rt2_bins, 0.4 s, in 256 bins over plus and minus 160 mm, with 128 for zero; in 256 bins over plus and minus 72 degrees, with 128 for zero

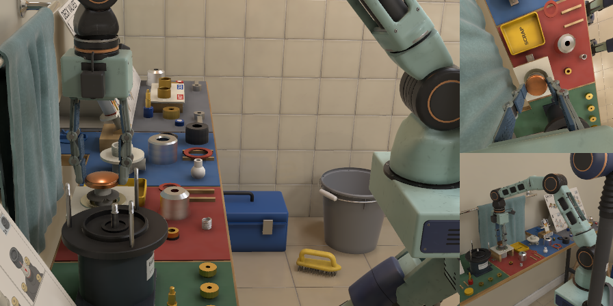R 583 98 109, -1 -1 -100, -100 6 1, 52. Base. Camera 466 1103 521, -7 -93 -36, -100 7 3

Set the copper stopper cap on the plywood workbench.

0 128 128 128 128 128 209 182 128 128 128
